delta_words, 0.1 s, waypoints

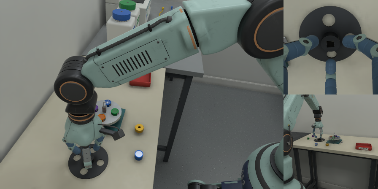R -109 507 332, -1 100 0, -70 -1 -71, 41, tips 0 -29 147, 25 14 147, -25 14 147. Camera 547, 5 65 76, 100 -8 0

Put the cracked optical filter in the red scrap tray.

R up 22 cw 1 close 1t500500500i500500500m500499500
